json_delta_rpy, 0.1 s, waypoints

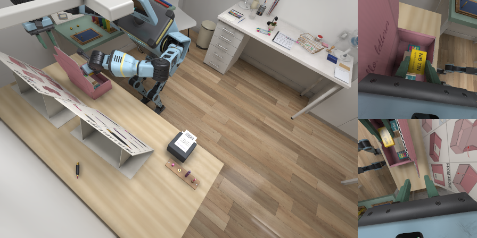R 643 -182 247, 1 9 -100, 100 -4 1, 36. L 564 -28 120, -2 -64 -77, -100 2 0, 39. Base. Camera 936 752 878, -51 -20 -84, -58 79 17

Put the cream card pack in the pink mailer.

{"right": {"position": {"x": 3.3, "y": -1.6, "z": 0.2}, "rotation": {"roll": -1.1, "pitch": 0.5, "yaw": 2.2}}, "left": {"position": {"x": 2.4, "y": -6.6, "z": -2.0}, "rotation": {"roll": 0.0, "pitch": -0.3, "yaw": -0.2}, "grip": 0.27}, "base": {"forward": 0.1, "left": 0.0, "turn_left": 0.0}}
